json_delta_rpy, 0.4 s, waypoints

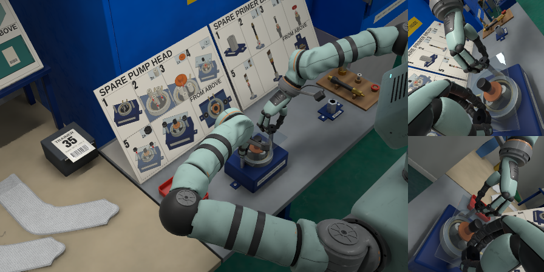R 476 -68 128, -1 -1 -100, 30 95 -1, 18, tips 13 24 104, 20 54 105, 5 56 105. L 477 53 129, 1 1 -100, -55 83 1, 19, tips 14 -24 104, 22 -55 106, 4 -56 105. Base. Camera -151 780 1160, 51 -48 -71, -70 -71 -3

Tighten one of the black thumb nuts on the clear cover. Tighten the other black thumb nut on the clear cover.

{"right": {"position": {"x": 1.5, "y": 0.2, "z": 0.4}, "rotation": {"roll": 0.2, "pitch": -0.1, "yaw": -49.4}, "grip": 0.04, "thumb": {"thumb_x": 2.6, "thumb_y": 29.5, "thumb_z": -13.1}, "index": {"index_x": -2.0, "index_y": -14.0, "index_z": -5.0}, "middle": {"middle_x": -1.0, "middle_y": -16.6, "middle_z": -7.9}}, "left": {"position": {"x": 1.3, "y": 0.4, "z": 0.0}, "rotation": {"roll": -0.6, "pitch": 0.6, "yaw": -49.9}, "grip": 0.03, "thumb": {"thumb_x": 2.3, "thumb_y": -29.2, "thumb_z": -12.2}, "index": {"index_x": -4.1, "index_y": 17.2, "index_z": -6.3}, "middle": {"middle_x": 1.0, "middle_y": 15.3, "middle_z": -6.3}}}
